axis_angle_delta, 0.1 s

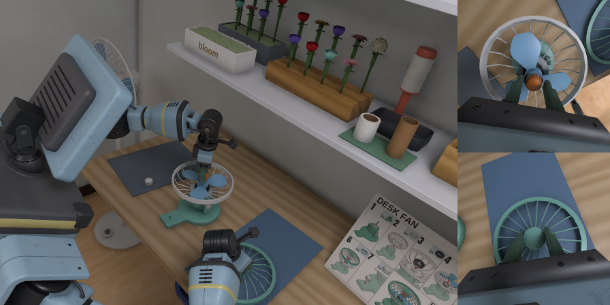R 605 -268 64, 59 7 -81, 12 -99 0, 41. L 634 30 168, -1 -1 -100, -64 -76 1, 40. Base. Camera 55 -749 967, 53 62 -58, 81 -57 14

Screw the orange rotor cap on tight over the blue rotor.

right position: 0.0 0.0 0.0; gripper: 3.2
left position: 0.0 0.0 -0.1; rotation: 0.00 0.00 -1.00 0.5; gripper: 0.0
